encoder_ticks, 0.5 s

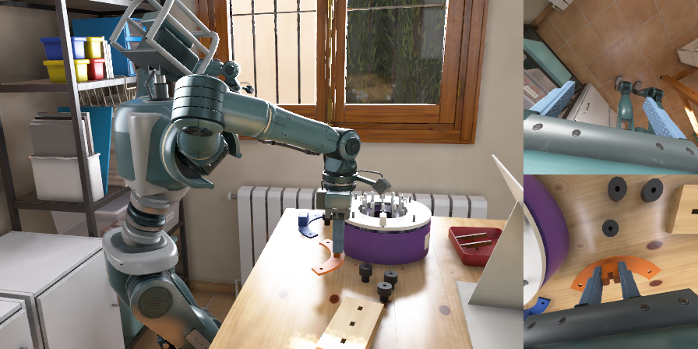R joints 41 125 -54 124 -73 71 47, 230 -494 72, -2 -2 -100, -67 -74 3, 25. L joints -20 124 31 111 122 -85 35, 384 325 186, 0 0 -100, 0 -100 0, 110. Torso joints 389. Base. Camera -310 -1176 465, 46 85 -27, 88 -48 -3
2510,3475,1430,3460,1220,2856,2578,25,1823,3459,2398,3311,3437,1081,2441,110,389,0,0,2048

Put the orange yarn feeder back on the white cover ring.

2355,3347,1823,3269,1280,3114,2623,0,1821,3458,2398,3312,3436,1083,2442,110,391,0,0,2048
